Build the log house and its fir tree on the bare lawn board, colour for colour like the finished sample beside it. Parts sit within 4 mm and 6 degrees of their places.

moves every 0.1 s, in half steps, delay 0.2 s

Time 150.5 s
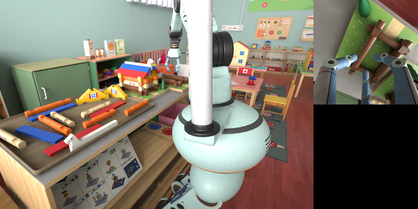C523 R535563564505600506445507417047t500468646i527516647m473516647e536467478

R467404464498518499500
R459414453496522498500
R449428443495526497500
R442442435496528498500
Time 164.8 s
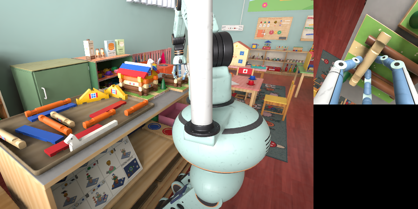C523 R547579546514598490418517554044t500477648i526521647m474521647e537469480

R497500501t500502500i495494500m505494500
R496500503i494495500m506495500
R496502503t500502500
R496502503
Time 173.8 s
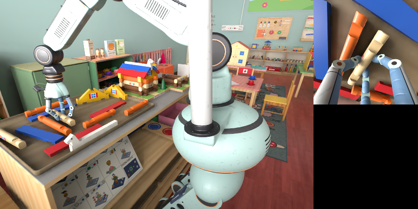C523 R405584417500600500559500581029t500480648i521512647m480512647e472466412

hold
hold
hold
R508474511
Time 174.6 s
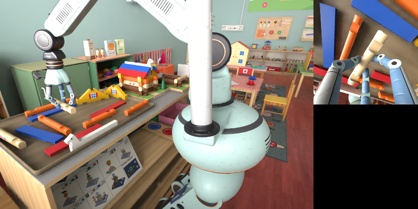C523 R409570423499600500561500579029t500480648i521512647m480512647e480456415

R557450576500520500500
R559460580500522500500
R562466583501524498500
R562472583499526497500
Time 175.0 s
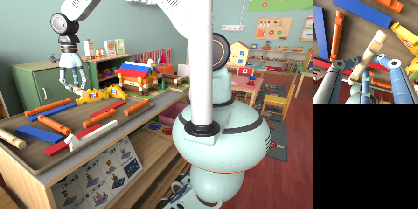C523 R421558440499600500572501570029t500480648i521512647m480512647e492447420

R560474582498526499500
R562476583500526500500
R564476584501526498500
R562474583501526498500
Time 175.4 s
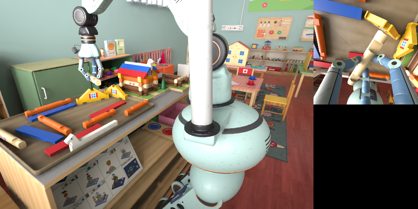C523 R435552458499600499584501554029t500480648i521512647m480512647e501442426

R562476583501526498500
R562476583500526500500
R562474583500526500500
R562474583501524498500
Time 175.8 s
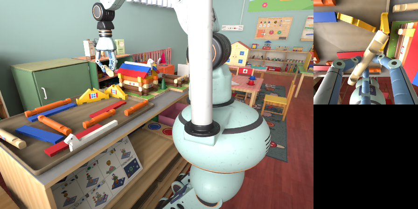C523 R447547475499600499592501539029t500480648i521512647m480512647e509440431

R562476583501524498500
R561476585501526498500
R561474585500526500500
R563474586500526500500
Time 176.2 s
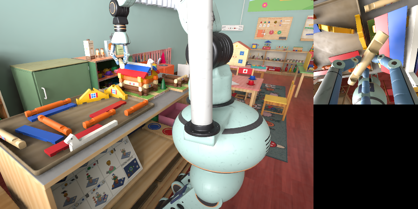C523 R463541496499600499598501517029t500480648i521512647m480512647e514439436

R564476584501526498500
R562476583501526498500
R562476583500524500500
R561474585500526500500
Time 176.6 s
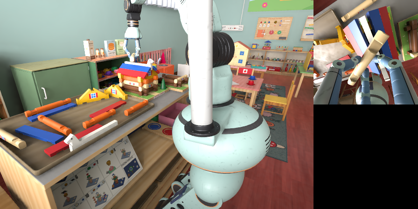C523 R475536512499600499600501500029t500480648i521512647m480512647e517442444

R562476583501526498500
R564476584501526498500
R562476583500524500500
R563482586500524500500
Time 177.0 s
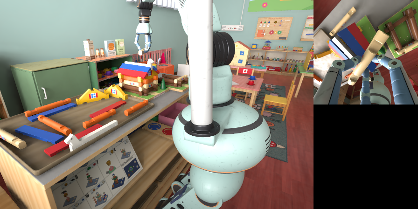C523 R489530531499600499598501480029t500480648i521512647m480512647e521447454

R564492587499526497500
R563514586499526497500
R558536579500524500500
R547562564502522501500
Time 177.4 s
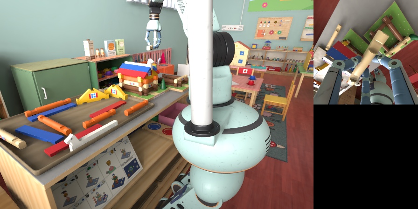C523 R503528550499600498592500461029t500480648i521512647m480512647e525459469

R538582552501518498500
R527594539501512498500
R519602528502510501500
R514604517
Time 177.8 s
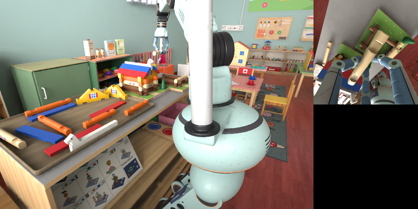C523 R513542563499600498585500448029t500480648i521512647m480512647e529473480

R509602509
R503586506
R501566503
R500546500
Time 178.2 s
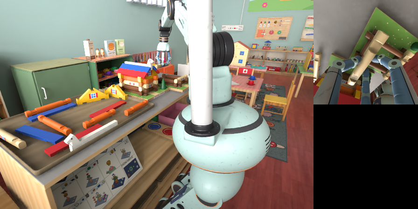C523 R516567567498600498583501445029t500480648i521512647m480512647e529482485

R500526500
R500516500
R500508500
R500504500
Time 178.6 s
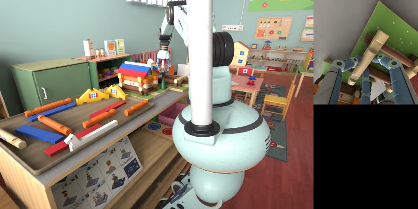C523 R516574567498600498584501445029t500480648i521512647m480512647e529485486

hold
hold
hold
hold
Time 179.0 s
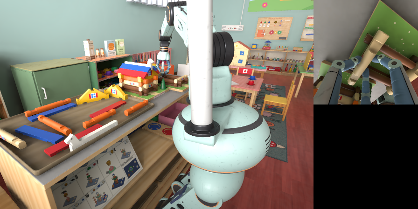C523 R516575567498600499584501445029t500480648i521512647m480512647e529485486

R502502496503502504500
R506502494506504506500
R506502497504504505500
R501502498
R500506500
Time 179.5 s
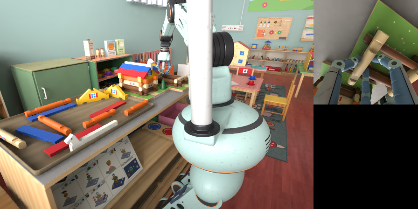C523 R517576566495600501582505443029t500480648i521512647m480512647e530482485

R500508500
R500508500
R500508500
R500508500
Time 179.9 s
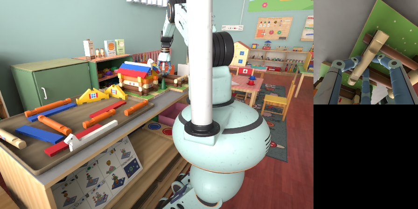C523 R517577566495600501582505443029t500480648i521512647m480512647e530482485

R498508499
R498508499
R498508499500498500500
hold
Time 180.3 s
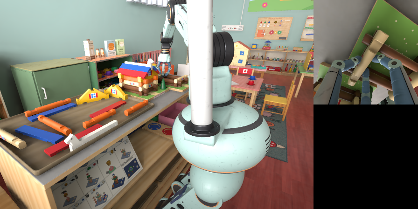C523 R516579566495600501582505443029t500480648i521511647m480512647e530483486

R500502500
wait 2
Rt500504499i499500500m501500500
Rt500501500i499500500m501500500
Rt500498500i502501500m498501500
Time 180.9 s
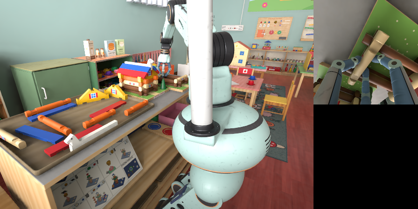C523 R516579566495600501583505444029t500480648i521512647m480512647e530483486

Rt500496499i504501500m496501500
Rt500488498i510504499m490504499
Rt500484497i515507499m486506499
Rt500489499i510505500m491504500
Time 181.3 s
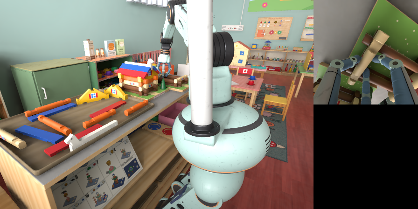C523 R516579566495600501583505444043t500471648i526515646m475515647e530483486

Rt500497500i502501501m497501500
Ri497499500m502499500
Rt500502500
Ri498499500
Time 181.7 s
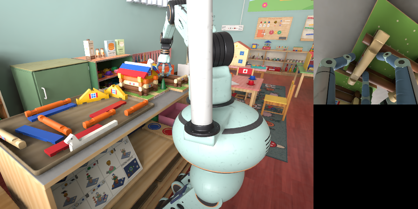C523 R516579566495600501583505444054t500465647i530518647m469517647e530483486

hold
R503500499
R503498499
R503490499
R501478498
R497458496
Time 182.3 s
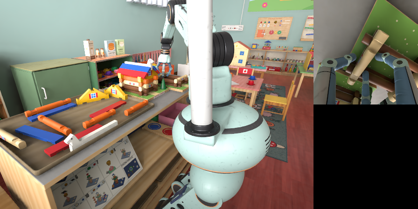C523 R517579566495600501583505444053t500465647i530517647m470517647e530483485

R488434493
R469422486
R448420479498498499500
R430428474499498497500
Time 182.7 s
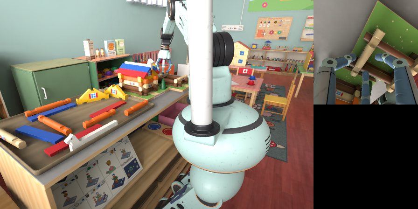C523 R515568565495600502583505444053t500465647i530517647m470517647e529476482

R417438469499498497500
R412446466498498499500
R410452465498496499500
R407458466
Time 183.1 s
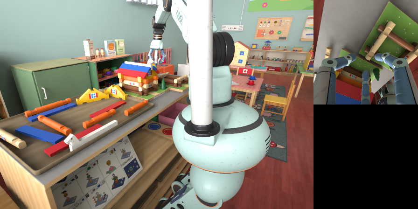C523 R496551558496600501584504445053t500465647i530517647m470517647e521469475

R405462465499498497500
R404464464499498497500
R404466464500496500500
R404480464500496500500
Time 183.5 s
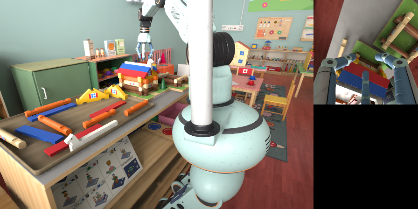C523 R478543551498600501585502447053t500465647i530517647m470517647e512468471

R403500466498498499500
R407528466498498499500
R420556471498498499500
R439578478498498499500
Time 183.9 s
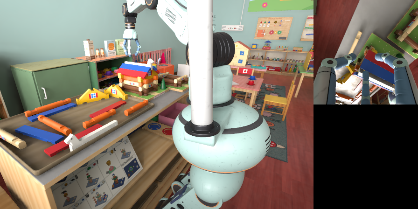C523 R457541543499600501586501448053t500465647i530517647m470517647e502473468

R457596483500498500500
R470604488
R480604494
R488598496500500500500
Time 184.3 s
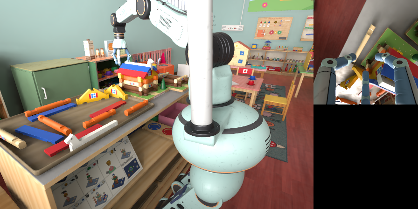C523 R445559538500600500587500450053t500465647i530517647m470517647e495483469

R496584498
R500558500
R500538500
R500522500
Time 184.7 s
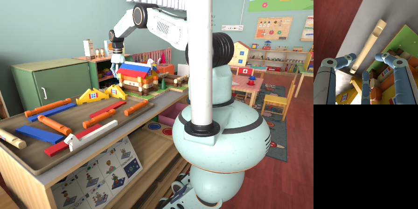C523 R443579537500600500587500450053t500465647i530517647m470517647e492491471

R500510500
R500504500
R500502500
R500502500
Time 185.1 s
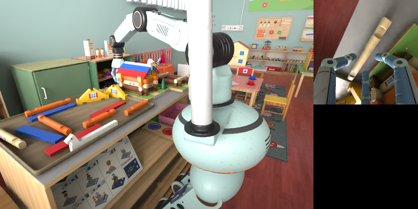C523 R443583537500600500587500450053t500465647i530517647m470517647e492493471

hold
hold
hold
R501510503
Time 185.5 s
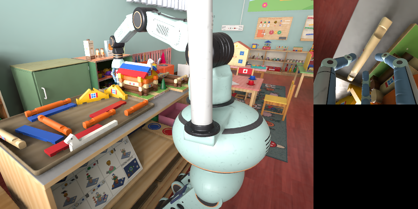C523 R443584537500600500587500450053t500465647i530517647m470517647e492493471

R502522505
R500524504
R499522502
R500520500
